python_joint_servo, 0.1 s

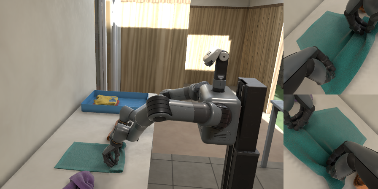R joints 55 48 -67 100 56 -65 49, 588 -78 830, -28 -1 -96, 92 30 -27, 1, tips 17 41 122, 24 58 124, 6 59 124, -14 59 121. L joints 99 51 -123 105 71 -32 74, 578 93 830, -28 -1 -96, -93 24 27, 0, tips 16 -41 122, 24 -55 125, 6 -54 124, -13 -55 121. Torso joints 628. Base. Camera 321 1264 1605, 10 -95 -30, -99 -11 3
right.servo_j([0.963, 0.829, -1.165, 1.746, 0.979, -1.138, 0.856])
right.gripper.move(0.001)
right.move_thumb(0.017, 0.041, 0.122)
right.move_index(0.024, 0.058, 0.124)
right.move_middle(0.006, 0.059, 0.124)
right.move_ring(-0.014, 0.059, 0.121)
left.servo_j([1.732, 0.883, -2.139, 1.836, 1.242, -0.556, 1.295])
left.gripper.move(0.000)
left.move_thumb(0.016, -0.041, 0.122)
left.move_index(0.024, -0.055, 0.125)
left.move_middle(0.006, -0.054, 0.124)
left.move_ring(-0.013, -0.055, 0.121)
torso.move(0.628)
base.move(0.000, 0.000, 0.000)

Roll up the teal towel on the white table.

right.servo_j([0.942, 0.843, -1.169, 1.772, 0.914, -1.103, 0.883])
right.gripper.move(0.018)
right.move_thumb(0.017, 0.029, 0.124)
right.move_index(0.025, 0.064, 0.125)
right.move_middle(0.006, 0.065, 0.125)
right.move_ring(-0.014, 0.064, 0.121)
left.servo_j([1.726, 0.894, -2.159, 1.857, 1.100, -0.542, 1.406])
left.gripper.move(0.011)
left.move_thumb(0.017, -0.031, 0.123)
left.move_index(0.025, -0.062, 0.125)
left.move_middle(0.006, -0.063, 0.125)
left.move_ring(-0.014, -0.063, 0.121)
